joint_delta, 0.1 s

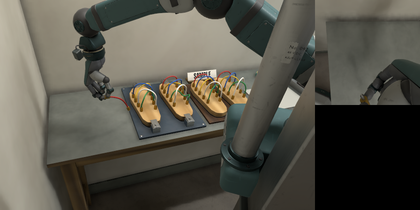R joints -82 54 62 71 8, 117 570 154, -17 -67 -72, 20 69 -70, 2, tips 18 33 107, 19 55 109, 6 45 62. Torso joints 683. Base. Camera -436 279 612, 77 18 -61, 27 -96 6

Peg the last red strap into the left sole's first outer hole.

R524480544518542498t499503498i502492495m500500500 B500500500
